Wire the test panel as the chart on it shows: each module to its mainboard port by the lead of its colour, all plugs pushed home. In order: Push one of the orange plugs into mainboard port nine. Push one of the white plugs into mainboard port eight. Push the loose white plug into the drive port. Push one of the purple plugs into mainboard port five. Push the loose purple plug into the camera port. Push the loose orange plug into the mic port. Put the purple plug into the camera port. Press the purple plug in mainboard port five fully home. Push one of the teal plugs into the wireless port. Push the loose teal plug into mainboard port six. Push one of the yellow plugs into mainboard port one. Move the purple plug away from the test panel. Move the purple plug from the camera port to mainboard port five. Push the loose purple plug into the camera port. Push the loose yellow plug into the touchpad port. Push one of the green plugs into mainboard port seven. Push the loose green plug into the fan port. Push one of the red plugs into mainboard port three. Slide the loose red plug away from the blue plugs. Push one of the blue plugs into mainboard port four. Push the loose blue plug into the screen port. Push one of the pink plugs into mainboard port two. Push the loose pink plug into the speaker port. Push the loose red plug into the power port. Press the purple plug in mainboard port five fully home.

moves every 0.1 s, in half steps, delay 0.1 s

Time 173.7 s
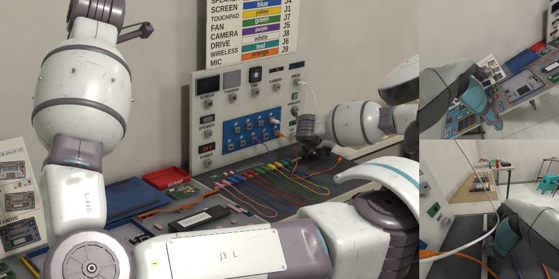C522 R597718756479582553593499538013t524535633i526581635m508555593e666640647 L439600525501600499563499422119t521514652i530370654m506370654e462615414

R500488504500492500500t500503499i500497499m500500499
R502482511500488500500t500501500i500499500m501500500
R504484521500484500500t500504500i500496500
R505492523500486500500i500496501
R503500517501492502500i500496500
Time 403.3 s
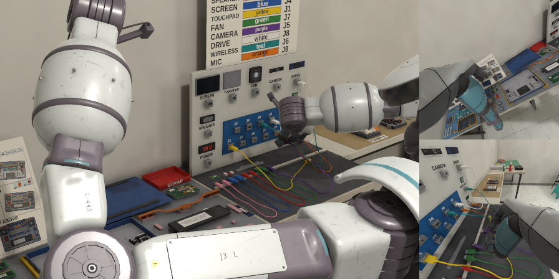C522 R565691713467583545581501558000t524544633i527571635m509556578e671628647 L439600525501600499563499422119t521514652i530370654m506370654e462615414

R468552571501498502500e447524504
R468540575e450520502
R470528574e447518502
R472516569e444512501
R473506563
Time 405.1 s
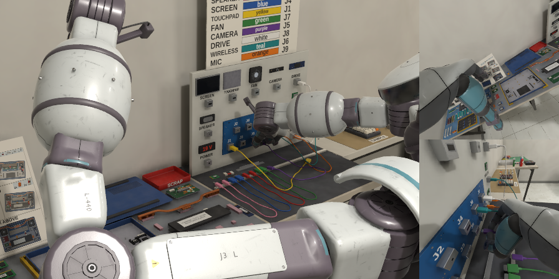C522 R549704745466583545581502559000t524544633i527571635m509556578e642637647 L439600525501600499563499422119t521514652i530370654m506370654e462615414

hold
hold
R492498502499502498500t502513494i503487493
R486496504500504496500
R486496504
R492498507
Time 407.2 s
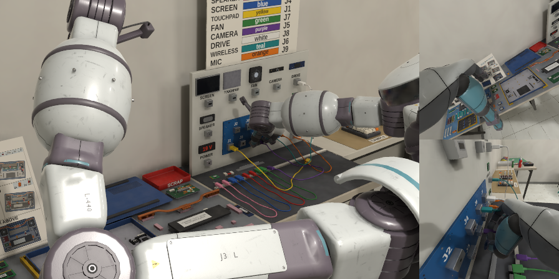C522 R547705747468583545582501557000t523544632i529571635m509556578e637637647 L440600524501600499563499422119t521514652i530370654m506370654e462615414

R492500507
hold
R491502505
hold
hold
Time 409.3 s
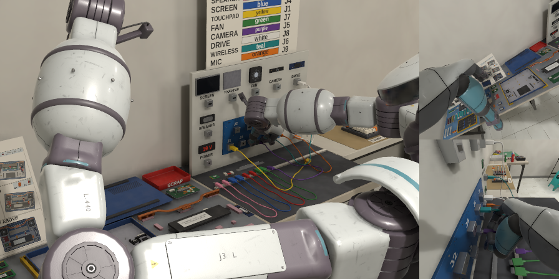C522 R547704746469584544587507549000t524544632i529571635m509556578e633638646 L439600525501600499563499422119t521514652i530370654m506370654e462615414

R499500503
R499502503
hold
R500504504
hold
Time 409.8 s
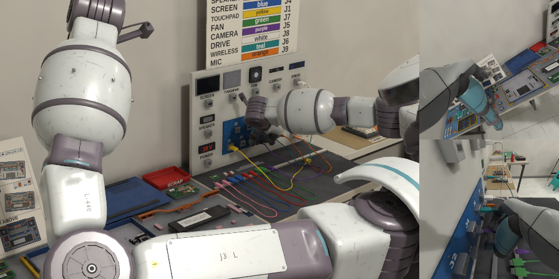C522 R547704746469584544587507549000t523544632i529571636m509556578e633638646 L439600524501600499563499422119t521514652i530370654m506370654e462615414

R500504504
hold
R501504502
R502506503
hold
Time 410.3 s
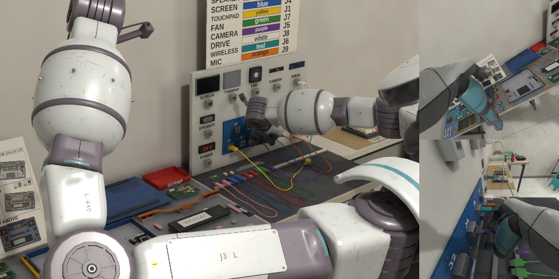C522 R547705746469584544587507549000t523544632i529571636m509556578e633638646 L439600524501600499563499422119t521514652i530370654m506370654e462615414

R502504503
hold
R500502504
hold
R497500502
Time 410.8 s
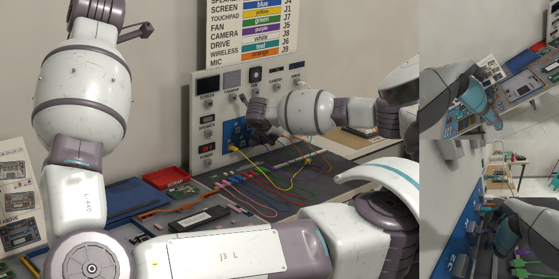C522 R547705746469584544587507549000t523544632i529571636m509556578e633638646 L439600524501600499563499422119t521514652i530370654m506370654e462615414

R496498500e493492500
R495498503
hold
R496500505
hold
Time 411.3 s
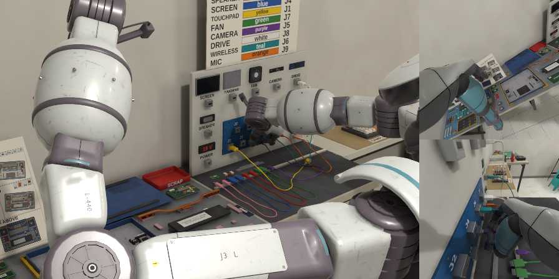C522 R547704747469584544587507549000t523544632i529571636m509556578e632637646 L440600524501600499563499422119t521514652i530370654m506370654e462615414

hold
R497502502501498497500t503514494i501485492m500500501
R498502504500494496500t504518491i502482489
R497500507500490496500i502481489
R497502507499490498500t505519491i504481489
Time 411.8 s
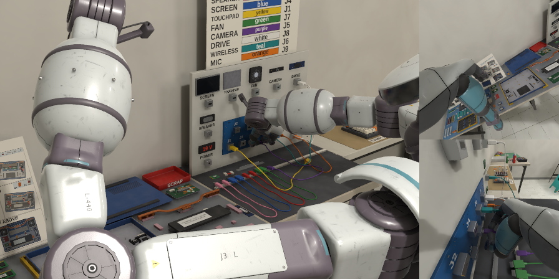C522 R547704747469584544586505551000t522544632i527571635m509556579e633637646 L439600524501600499563499422119t521514652i530370654m506370654e462615414

R497504507500492507500
R494504506499498514500m500500499
R491504505499508510500
R489504505500516500500
R489500505498512485500
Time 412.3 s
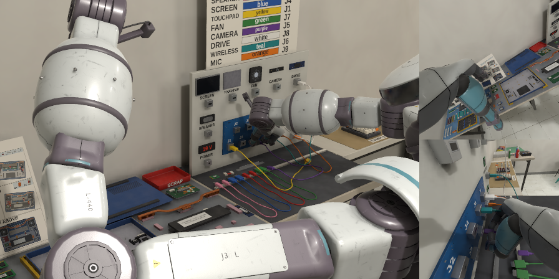C522 R546705747464582544585510551000t522545632i527571636m509556578e636638647 L440600524500600499563499422119t521514652i530370654m506370654e462615414

R488498507497504472500
R492498510498492478500
R494500513499484491500e498490501
R494502513499492505500
R492504510498502513500
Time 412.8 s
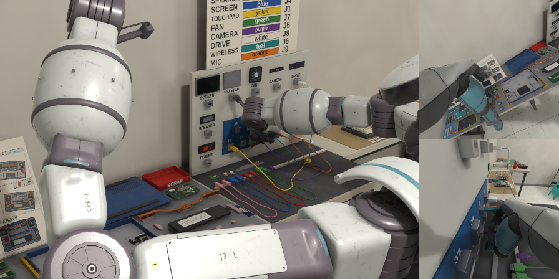C522 R546704748473586543585500553000t521545632i527571636m509556578e629637645 L440600524501600499563499422119t521514652i530370654m506370654e462615414

R491506508498504508500
R491504508498502501500
hold
hold
R495502503t505518491
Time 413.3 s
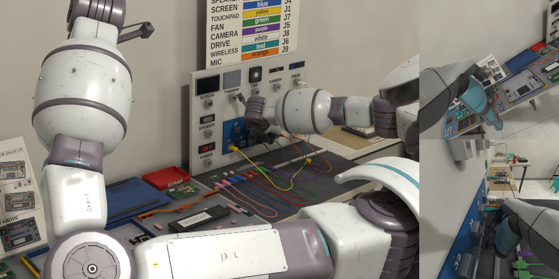C522 R546704748469584544586505551000t521545632i527571636m509556578e630638646 L440600524501600499563499422119t521514652i530370654m506370654e462615414

R497500499t505513494i503486492m500499504
R499500498t503503498i501497497m500499507
R498498497t502496500i499504499m500498510
R504496491t502495501i499506500m500500508
R510492482t501498501i499503500m500500507
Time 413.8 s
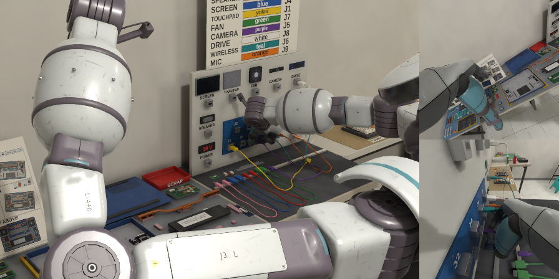C522 R546704747469585544586505551002t523542632i527574635m509554587e631637646 L439600525501600499563499423119t521514652i530370654m506370654e462615414

R521482473t500497501i499504501m500500505
R527474467500498500500i500501500e553480510
R524482462500494500500t500497500i500502500e558480507
R518494456500488500500e561490505
R518502449501482502500e570494504
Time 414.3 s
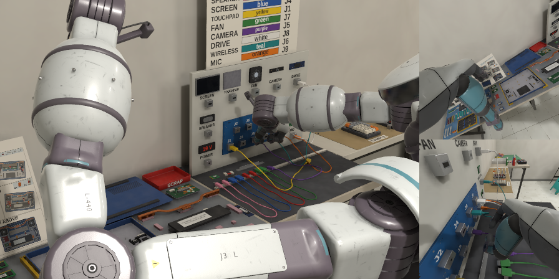C522 R552700737467584543583504555008t524538633i526579635m509554593e646633648 L440600524501600499563499422119t521514652i530370654m506370654e462615414

R520510441499480503500e580498501
R522518435499478503500e581500498
R524528436499476503500e577506496
R523540446499476503500e570510492
R519548463501476502500
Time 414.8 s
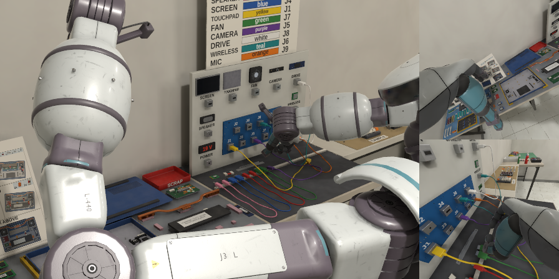C522 R557705721457583536571505571009t524538633i526579635m509554593e667634647 L440600524501600499563499422119t521514652i530370654m506370654e462615414

R514552484501480502500
R508544502498484501500
R501524506
R501508502
R500500500501500502500
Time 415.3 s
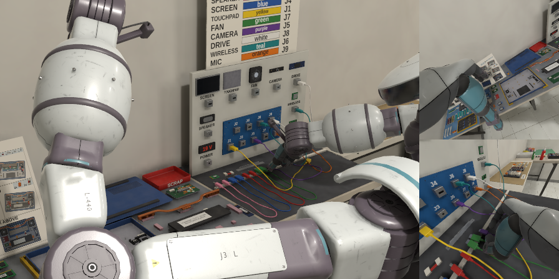C522 R559714719453583531562506578009t524538633i526579635m509554593e672638646 L439600525501600499563499422119t521514652i530370654m506370654e462615414

hold
hold
R492506510494506494500
R484512517488512488500t500501500i500499500
R483514515487516487500e437494508
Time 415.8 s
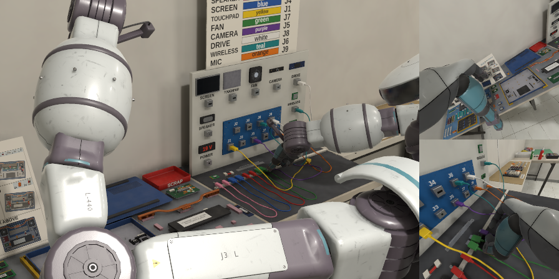C522 R558716721457586530565507575009t524538633i526579635m509554593e667638647 L440600524500600499563499423119t521514652i530370654m506370654e462615414

R489514509488516488500
R493512504492510491500
R498512501
hold
R501504502
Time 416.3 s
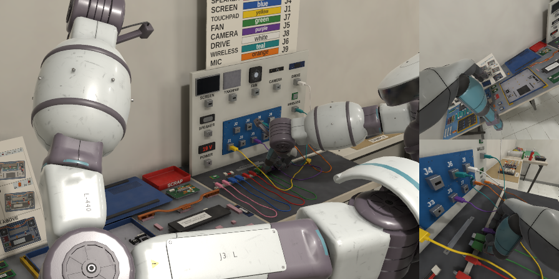C522 R557719722465590527571507570007t524539633i526578635m509554593e659638648 L440600524501600499563499422119t521514652i530370654m506370654e462615414

Ri500498500
Rt500504500i500495500
hold
Rt500504500i500495500
Rt500503500i501495500
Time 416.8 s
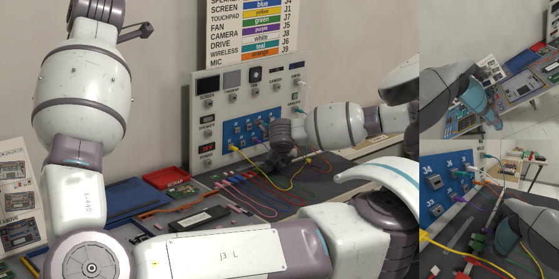C522 R557719722465590527571506570002t524542633i527573636m509554593e658638648 L439600524501600499563499422119t521514652i530370654m506370654e462615414

Rt501501499i501497498m500500499
Rt501505497i501494496m500500496
Rt501508495i501492494
Rt501510496i502490496m500500496
Ri502490496m500500496
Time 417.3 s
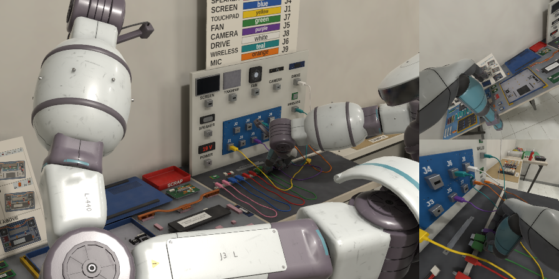C522 R557719722465590527571506570000t524543632i527571634m509554589e658638648 L439600524501600499563499422119t521514652i530370654m506370654e462615414

Rm500500496
Rm500500496
Rt502510497m500500496
hold
Ri502490495m500500496
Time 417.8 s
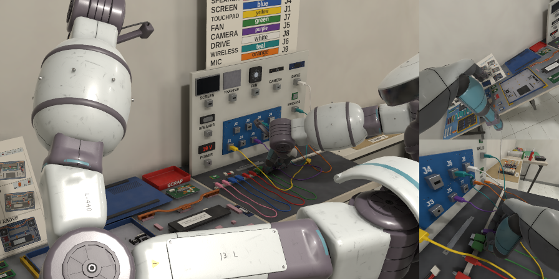C522 R557719722465590527571506570000t524544632i528571636m509554583e658638648 L439600524501600499563499422119t521514652i530370654m506370654e462615414

hold
hold
R500498500t502511496i501488494m500501498
R502496499t502511495i501487493
R502492499t502512495m500501499
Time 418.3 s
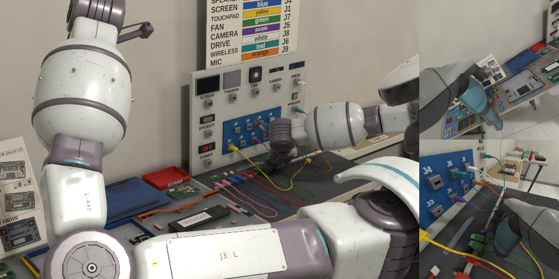C522 R557719722465590527571506570000t524544633i528571636m509555579e658638648 L439600525501600499563499422119t521514652i530370654m506370654e462615414

R504490495
R514486484501502502500
R524480474
R533472470503502501500e541482498
R537464468503504501500
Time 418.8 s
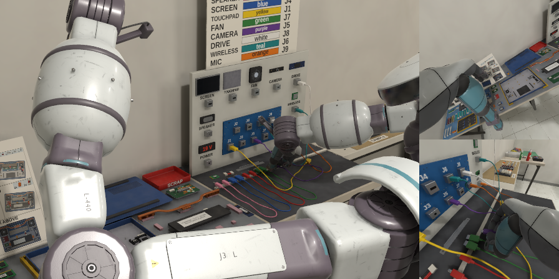C522 R561715718465589529572506569000t523544633i527571636m509556578e663637648 L439600525501600499563499422119t521514652i530370654m506370654e462615414

R539452472503504501500
R542444477503504501500
R542434484503504501500e551470492
R542426493503504501500e549464492
R542420503501506502500e541470491
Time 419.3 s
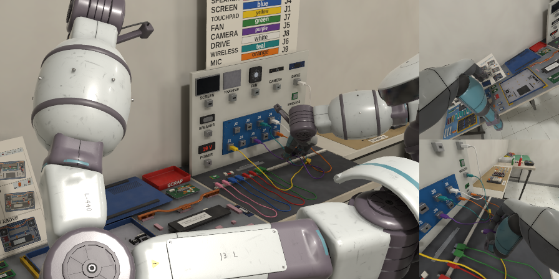C522 R572699712465587534575505566000t523544633i527571636m509556578e677631646 L439600525501600499563499422119t521514652i530370654m506370654e462615414

R539416514502506503500e537472492
R534414529504506502500e526470493
R530418538504506500500e516474495
R521420550505504501500e510472497
R516428561504506502500
